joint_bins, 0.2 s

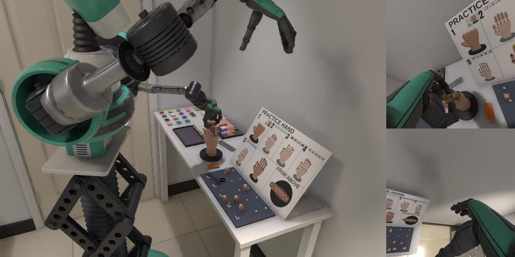R joints 123 16 -83 79 -96 95 -118, 491 14 630, 0 0 -100, 100 0 0, 96, tips 15 -12 123, 21 106 124, 4 106 125, -13 107 122, -28 104 102. L joints -17 51 2 129 13 -86 71, 372 374 193, 1 0 -100, -72 -69 -1, 9, tips 17 -30 107, 18 -63 108, 6 -45 62, -10 -43 56, -22 -42 51. Torso joints 377. Base. Camera 336 -772 792, -4 88 -47, 100 5 1

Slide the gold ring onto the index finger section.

128 128 128 128 128 128 128 255 128 128 128 128 128 128 128 128 128 128 128 128 128 128 128 88 134 181 123 161 165 88 0 128 128 128 128 128 128 128 128 128 128 128 128 128 128 128 128 128 128 128
